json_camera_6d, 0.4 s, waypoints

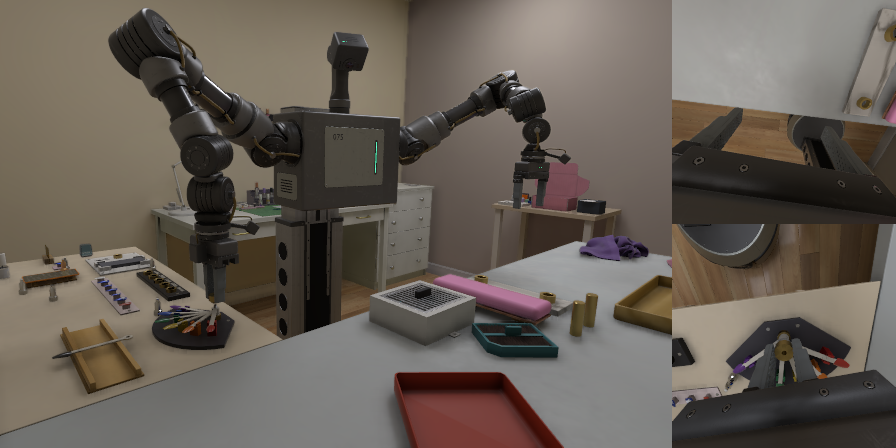R -250 145 869, -2 98 18, 72 14 -68, 23. L 569 -61 1239, -2 98 18, -82 9 -57, 110. Base. Camera 365, 2 -98 -18
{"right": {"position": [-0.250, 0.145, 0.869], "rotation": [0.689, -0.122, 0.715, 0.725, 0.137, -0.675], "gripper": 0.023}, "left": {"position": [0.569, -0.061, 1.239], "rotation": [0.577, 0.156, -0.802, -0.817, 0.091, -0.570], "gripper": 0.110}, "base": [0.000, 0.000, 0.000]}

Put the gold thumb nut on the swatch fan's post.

{"right": {"position": [-0.250, 0.149, 0.869], "rotation": [0.689, -0.121, 0.714, 0.725, 0.137, -0.676], "gripper": 0.000}, "left": {"position": [0.569, -0.061, 1.239], "rotation": [0.577, 0.156, -0.802, -0.817, 0.091, -0.570], "gripper": 0.110}, "base": [0.000, 0.000, 0.000]}
